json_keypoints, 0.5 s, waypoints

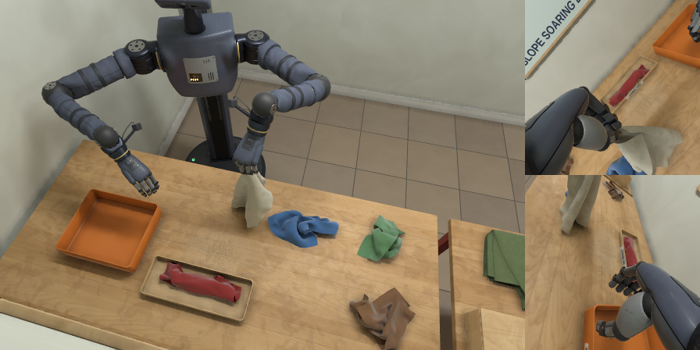R 526 -224 187, 0 0 -100, 73 69 0, 57, tips 15 11 125, 21 83 126, 4 83 125, -13 84 122, -28 86 109. L 604 132 338, 0 0 -100, -80 59 0, 0, tips 14 -37 125, 20 -51 126, 4 -49 127, -13 -47 122, -28 -49 109. Base. Camera 1193 130 1219, -53 5 -85, 11 99 -1
{"right": {"points": [526.1, -224.2, 307.2, 498.3, -251.0, 187.1, 554.6, -197.8, 187.2], "thumb": [14.8, 10.8, 124.6], "index": [21.3, 83.3, 125.6], "middle": [3.8, 83.2, 125.1], "ring": [-12.6, 84.0, 121.6], "little": [-28.0, 85.8, 109.3]}, "left": {"points": [604.3, 131.4, 457.6, 596.4, 137.5, 337.6, 612.4, 125.6, 337.6], "thumb": [14.3, -37.3, 125.1], "index": [20.1, -50.9, 125.6], "middle": [3.8, -49.3, 126.7], "ring": [-12.6, -47.1, 121.6], "little": [-27.8, -49.0, 108.9]}, "base": [0.0, 0.0, 0.000]}

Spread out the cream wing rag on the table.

{"right": {"points": [526.0, -224.2, 307.2, 498.3, -251.0, 187.2, 554.6, -197.8, 187.3], "thumb": [14.9, 11.2, 124.7], "index": [21.3, 83.5, 125.6], "middle": [3.8, 82.9, 125.2], "ring": [-12.6, 84.2, 121.6], "little": [-27.9, 85.3, 109.3]}, "left": {"points": [604.3, 131.4, 457.7, 596.3, 137.5, 337.7, 612.4, 125.6, 337.7], "thumb": [16.5, -55.2, 118.3], "index": [19.8, -41.4, 121.7], "middle": [4.6, -42.3, 123.1]}}
